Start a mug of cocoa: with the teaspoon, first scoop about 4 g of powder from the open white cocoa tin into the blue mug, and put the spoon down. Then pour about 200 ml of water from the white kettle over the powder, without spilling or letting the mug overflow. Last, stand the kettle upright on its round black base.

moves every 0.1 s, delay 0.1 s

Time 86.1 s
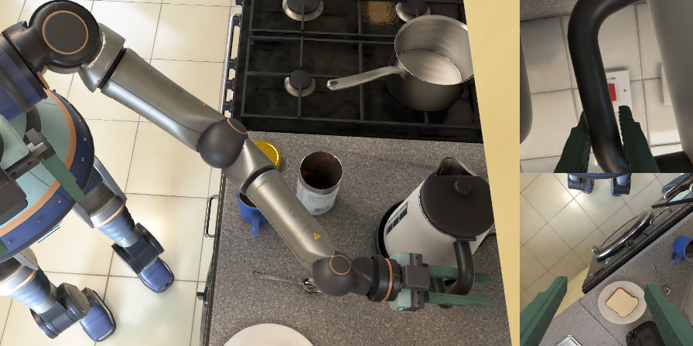C564 R441624297501600500575499566080e373587293 L586696293599513492509496600025e483688355

hold
L499500500497500500525
L499500500
hold
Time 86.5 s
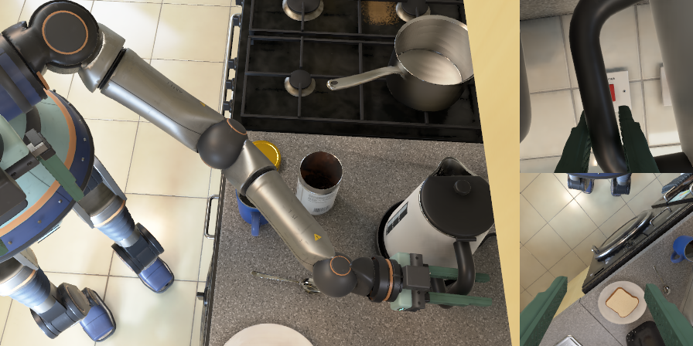C564 R441624297501600500575499566080e373587293 L586696293599513492509499600025e483688354

hold
hold
hold
L499501500
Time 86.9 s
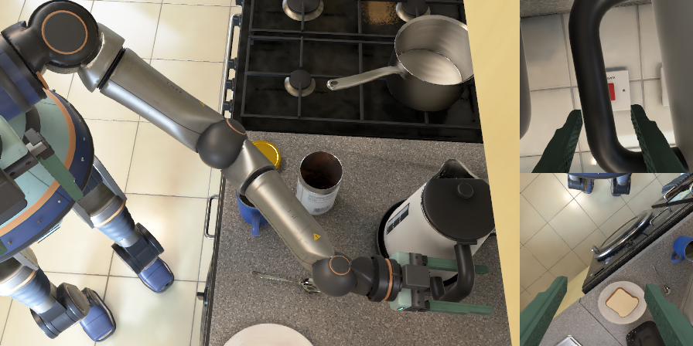C564 R440624297501600500575499566080e373587293 L586696293599513492508499600050e483688354

L494500501
L488499501
L481497502
L476495503
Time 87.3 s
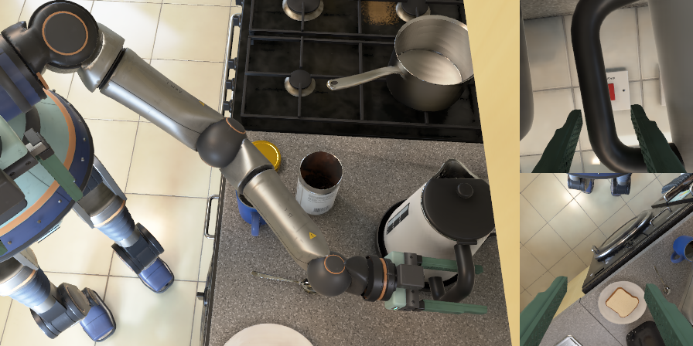C564 R440624297501600500575499566080e373587293 L583696293599513492509499600050e483690356

L473492503
L473488504
L474482505
L475477506e501502511
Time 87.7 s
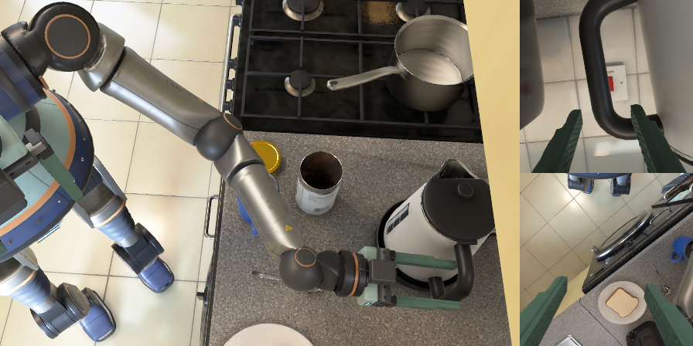C564 R440624297501600500575499566080e373587293 L572692294599513492509499600050e481696362

L476475506
L479476506
L484481505
L490489503
